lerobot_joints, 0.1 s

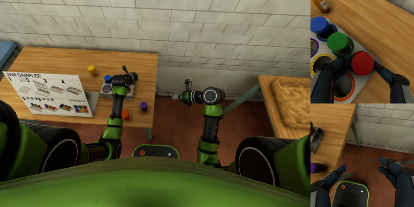R joints 1 -12 134 48 -98 79, 449 -125 167, 53 15 -84, 26 -97 -1, 76, tips 0 -47 145, 12 46 147, -12 46 147. L joints -3 0 105 17 -60 112, 597 219 71, 44 33 -84, 56 -83 -3, 39, tips 0 29 145, 12 -27 146, -12 -28 146. Torso joints 619. Base. Camera 92 4 821, 41 2 -91, 6 -100 0
{"right_j1.pos": 1.2, "right_j2.pos": -12.4, "right_j3.pos": 134.1, "right_j4.pos": 48.2, "right_j5.pos": -98.2, "right_j6.pos": 79.4, "right_grip.pos": 60, "right_thumb_x.pos": 0.0, "right_thumb_y.pos": -47.1, "right_thumb_z.pos": 145.4, "right_index_x.pos": 11.5, "right_index_y.pos": 45.9, "right_index_z.pos": 146.7, "right_middle_x.pos": -11.5, "right_middle_y.pos": 45.9, "right_middle_z.pos": 146.7, "left_j1.pos": -2.6, "left_j2.pos": 0.2, "left_j3.pos": 105.3, "left_j4.pos": 16.6, "left_j5.pos": -59.5, "left_j6.pos": 111.8, "left_grip.pos": 31, "left_thumb_x.pos": 0.0, "left_thumb_y.pos": 28.7, "left_thumb_z.pos": 145.3, "left_index_x.pos": 11.5, "left_index_y.pos": -27.0, "left_index_z.pos": 146.0, "left_middle_x.pos": -11.5, "left_middle_y.pos": -27.8, "left_middle_z.pos": 146.3, "t1.pos": 618.7, "forward.pos": 0.0, "left.pos": 0.0, "turn_left.pos": 0.0}

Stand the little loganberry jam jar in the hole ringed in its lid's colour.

{"right_j1.pos": 1.2, "right_j2.pos": -12.5, "right_j3.pos": 134.1, "right_j4.pos": 48.2, "right_j5.pos": -98.2, "right_j6.pos": 79.4, "right_grip.pos": 61, "right_thumb_x.pos": 0.0, "right_thumb_y.pos": -47.4, "right_thumb_z.pos": 145.4, "right_index_x.pos": 11.5, "right_index_y.pos": 45.7, "right_index_z.pos": 146.8, "right_middle_x.pos": -11.5, "right_middle_y.pos": 45.7, "right_middle_z.pos": 146.8, "left_j1.pos": -2.7, "left_j2.pos": -0.2, "left_j3.pos": 105.8, "left_j4.pos": 16.6, "left_j5.pos": -60.0, "left_j6.pos": 111.9, "left_grip.pos": 19, "left_thumb_x.pos": 0.0, "left_thumb_y.pos": 8.4, "left_thumb_z.pos": 139.2, "left_index_x.pos": 11.5, "left_index_y.pos": -11.6, "left_index_z.pos": 142.2, "left_middle_x.pos": -11.5, "left_middle_y.pos": -10.8, "left_middle_z.pos": 141.5, "t1.pos": 618.6, "forward.pos": 0.0, "left.pos": 0.0, "turn_left.pos": 0.0}
